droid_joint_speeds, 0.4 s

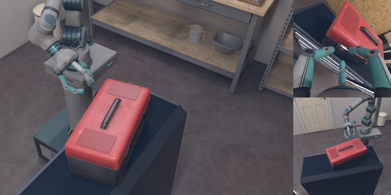R joints 63 -22 12 115 55 61 -11, 365 -318 170, 79 2 -61, 18 -96 21, 52, tips 0 -38 177, 30 17 177, -30 17 177. Camera 1080 -1106 1113, -34 64 -69, 85 52 5

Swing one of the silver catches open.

[-0.04, 0.02, 0.03, 0.01, 0.03, -0.07, -0.03, 0.67, 0.000, 0.000, 0.000, 0.000, 0.000, 0.000, 0.000, 0.000, 0.000]
